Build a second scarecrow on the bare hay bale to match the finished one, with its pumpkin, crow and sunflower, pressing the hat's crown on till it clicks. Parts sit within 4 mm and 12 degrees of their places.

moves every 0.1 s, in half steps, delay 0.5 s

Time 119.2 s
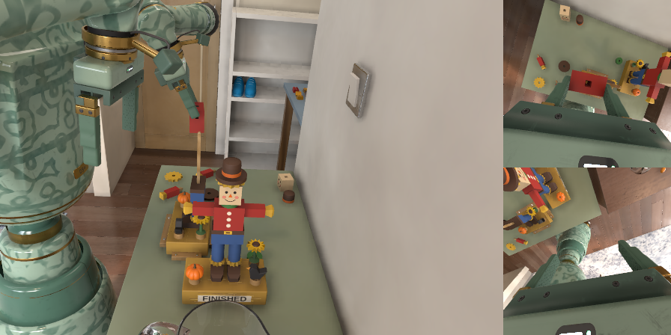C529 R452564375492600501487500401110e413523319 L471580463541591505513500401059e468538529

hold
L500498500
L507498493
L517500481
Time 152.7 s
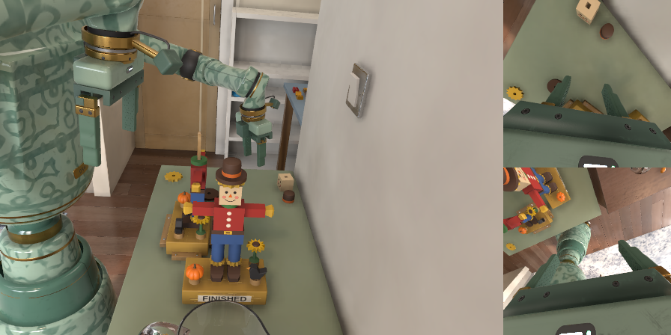C529 R452564375492600502487500401110e413523319 L512624487512599507552500414059e459573537

L512508510501506494500
L515512513501504494500
L523518522502508491500
L533530532502512489500
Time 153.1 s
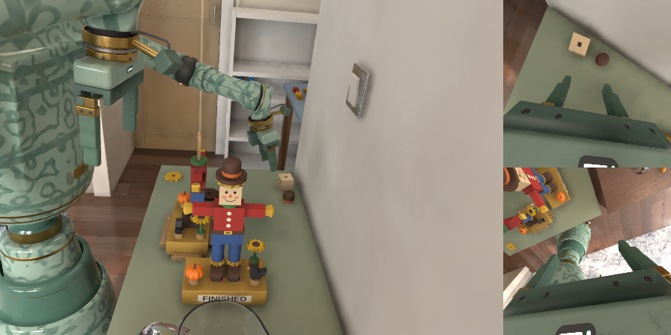C529 R452564375492600502487500401110e413523319 L524633499527596510534500406059e455579540

L544542538502514489500
L543544535502512489500
L528536521
L514522508
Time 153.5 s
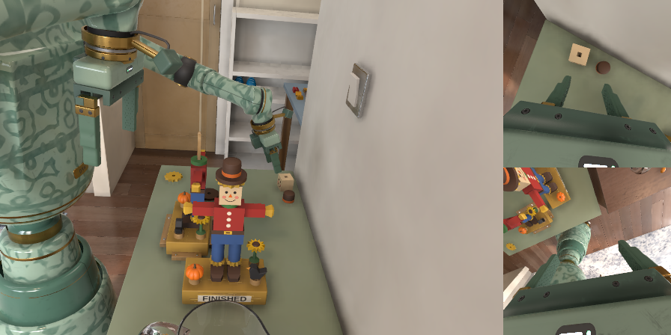C529 R452564375492600502487500401110e413523319 L528636502532594509529500404059e454580541

L504508501
hold
hold
L501504506502498500500
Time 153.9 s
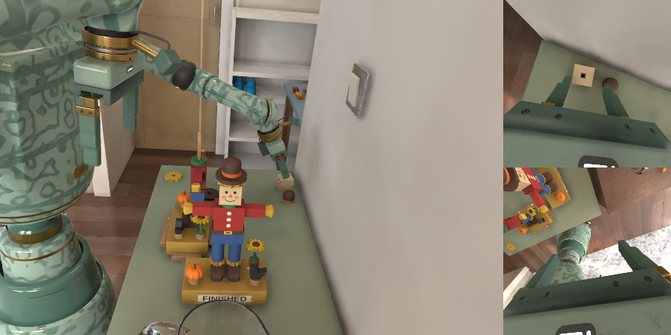C529 R452564375492600502487500401110e413523319 L536645510539592508521500402059e453582541

L502512512502496500500
L506520509
L509524504500498498500
L509522502
L507516503500500500476
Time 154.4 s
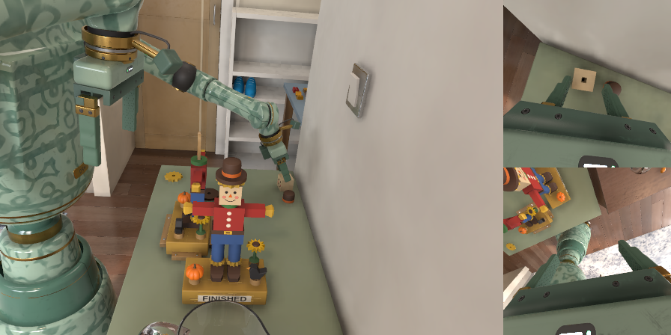C529 R452564375492600502487500401110e413523319 L537647510540592508521499402059e453583539

hold
L500500500
hold
L498498500
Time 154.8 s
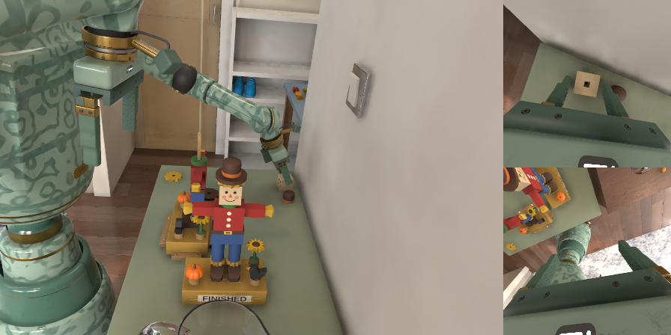C529 R452564375492600502487500401110e413523319 L539652512540591509523500403059e454585536

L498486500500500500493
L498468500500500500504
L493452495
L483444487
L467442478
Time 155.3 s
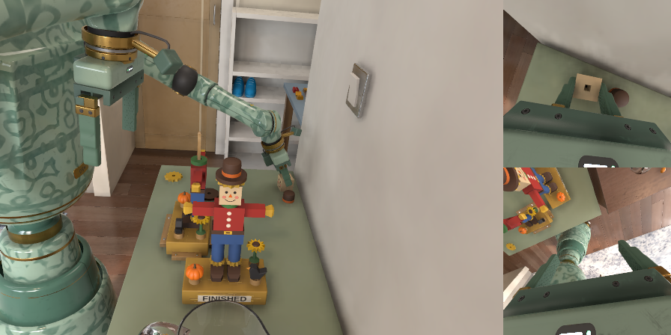C529 R452564375492600502487500401110e413523319 L540653512540591509523500403041e454585535

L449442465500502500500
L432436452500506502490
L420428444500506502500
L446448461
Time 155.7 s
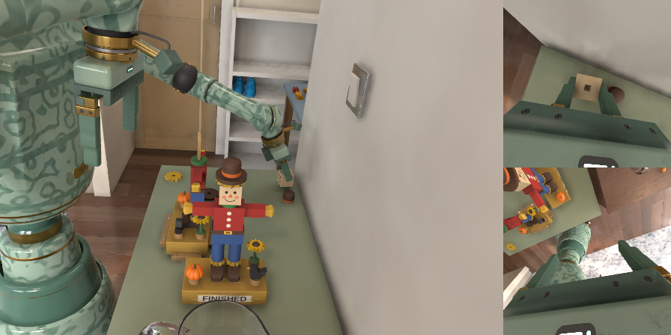C529 R452564375492600502487500401110e413523319 L539648512540591509522500403042e454583538

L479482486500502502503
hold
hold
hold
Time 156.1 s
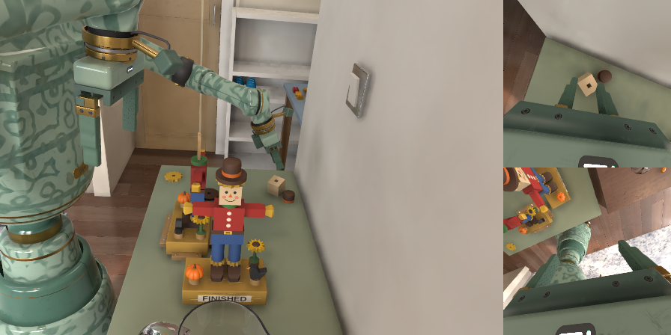C529 R452564375492600502487500401110e413523319 L529634505541591509520500402035e451580545

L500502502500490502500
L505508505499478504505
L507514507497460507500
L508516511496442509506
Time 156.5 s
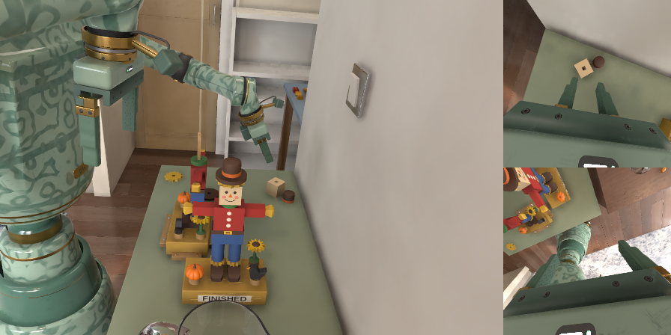C529 R452564375492600502487500401110e413523319 L522628500540591508519501402035e450578547

L508516511494430511500
L508518509490424512504
L507516507490426510500
L505512505491432508500
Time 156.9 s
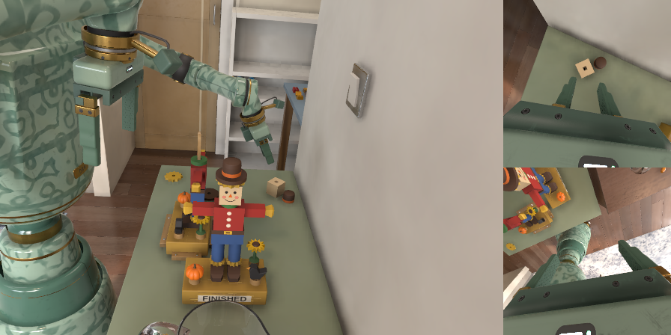C529 R452564375492600502487500401110e413523319 L522629500538592511526501404040e452579546

L503508504493448503500
L500504502494466501504
L500504502494472501500
L502504502494468501503
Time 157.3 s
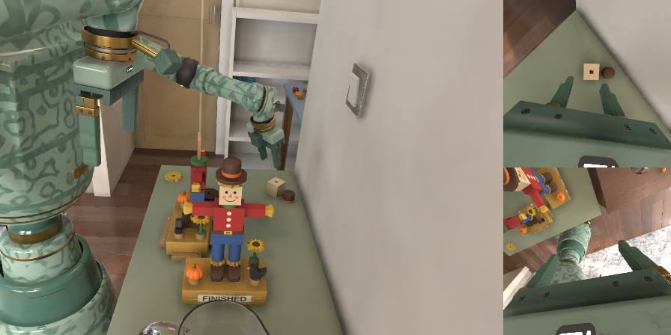C529 R452564375492600501487500401110e413523319 L524633502522595521570500428050e457579536

L504506501492460501500
L504508501490452502503
L507512503488438500500
L508514500487430498500
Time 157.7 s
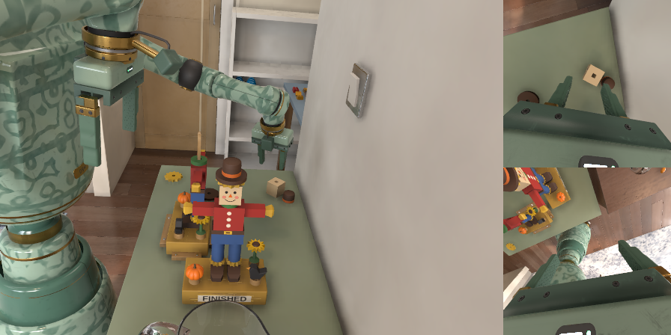C529 R452564375492600501487500401110e413523319 L525635503509597522592500462054e460579530

L508510500489440498500
L506508501491456498500
L506506501493466497500
L504506501495470497500
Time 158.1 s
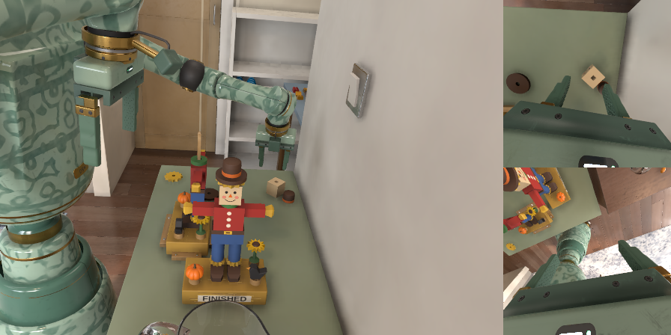C529 R452564375492600502487500401110e413523319 L526637503501598518600500491060e461578527

L504506501495470497500
L505510503493464497500
L506516501493454495500
L508522500493450493500
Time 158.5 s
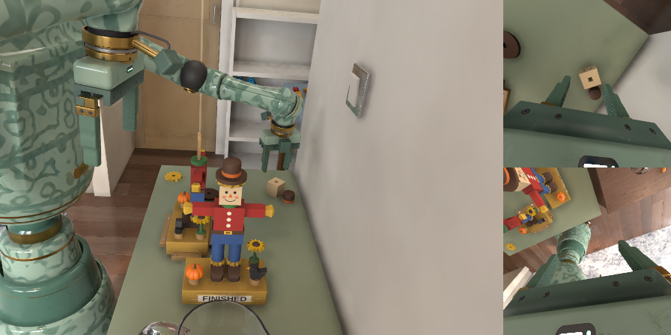C529 R452564375492600502487500401110e413523319 L528640503496600508592500538060e462578523

L506526499495466495500
L502526500497486496500
L500516500500496498500
hold
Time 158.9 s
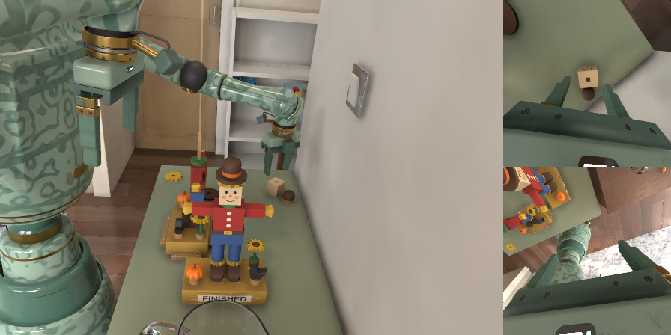C529 R452564375492600502487500401110e413523319 L529641504497600504582500558060e462578523

hold
L500508498
L499518496
L500524498
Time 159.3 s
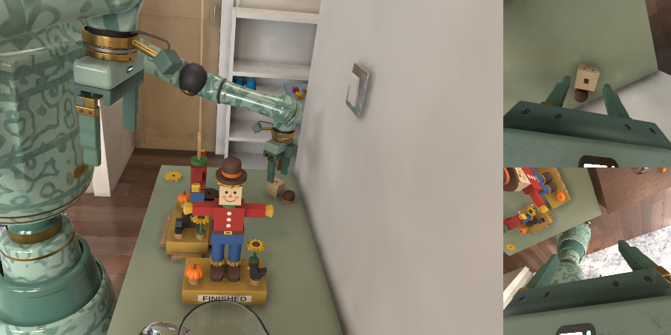C529 R452564375492600502487500401110e413523319 L530647504500600500564500577060e462580522

L500524500
L500520500
L500514500500498498475
L500506500
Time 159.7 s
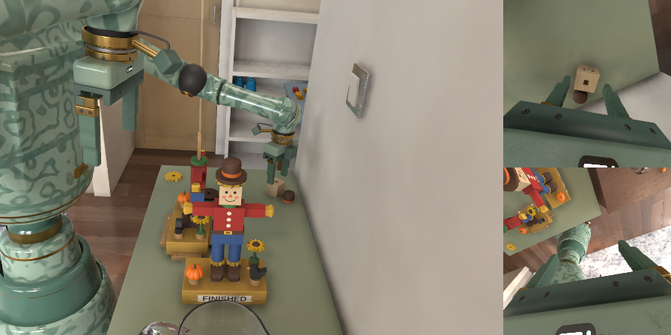C529 R452564375492600502487500401110e413523319 L530648504500600500564500577060e462580521

L498502500500500500500
hold
L500500500500500500493
L498486500500500500504
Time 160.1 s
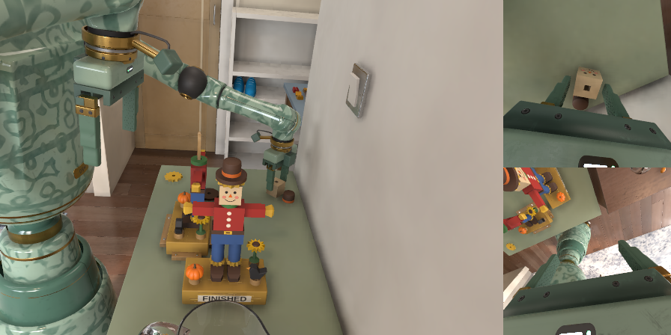C529 R452564375492600502487500401110e413523319 L530654503500600500564500577060e462581518

L498468500
L493450493
L483438483498496500500e497490539
L468432470500490502500
